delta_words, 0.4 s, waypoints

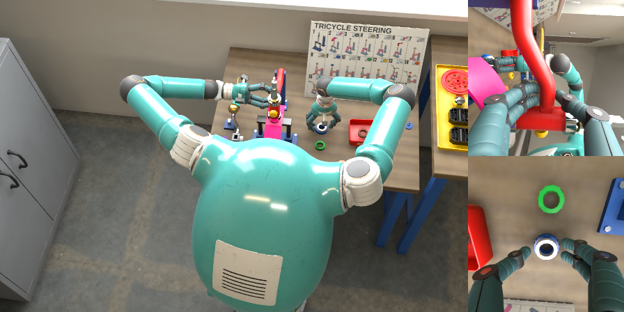R 219 1673 1144, 1 100 0, -100 1 2, 46, tips 0 -32 145, 12 31 146, -12 31 146. L 41 1485 1145, 99 2 -16, 1 -100 -1, 23, tips 0 21 145, 12 -20 146, -12 -18 146. Base. Camera 1704, -6 85 52, 100 7 0

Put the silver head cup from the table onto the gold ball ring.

R down 15 cw 1 close 9t500504500i500495500m500495500 L down 1 tipaway 0 open 19t500511500i500492500m500490501
